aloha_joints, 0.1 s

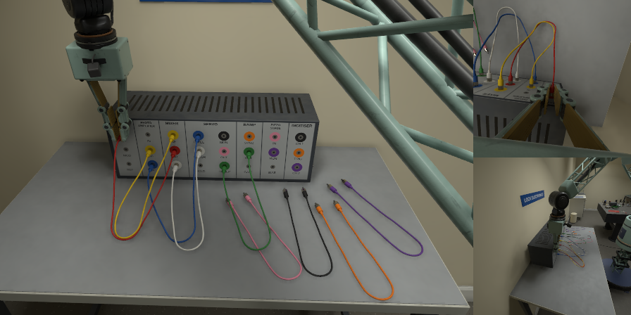R joints -39 54 74 -3 50 40, 787 592 174, 5 -1 -100, 0 100 0, 12. Torso joints 236. Base. Camera -7 254 619, 84 2 -55, 3 -100 0
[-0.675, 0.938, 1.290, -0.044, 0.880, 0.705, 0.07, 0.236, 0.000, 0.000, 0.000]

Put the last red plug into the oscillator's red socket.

[-0.673, 0.938, 1.288, -0.051, 0.870, 0.706, 0.00, 0.236, 0.000, 0.000, 0.000]
